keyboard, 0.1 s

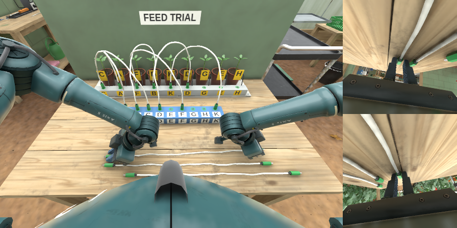R 316 467 253, 70 71 4, -5 -1 100, 13. L -212 467 225, -70 71 -3, 5 0 -100, 17. Base. Head 0 48. Camera 483, 0 74 67, 100 0 0

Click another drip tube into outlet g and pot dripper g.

R> x12 L> x16
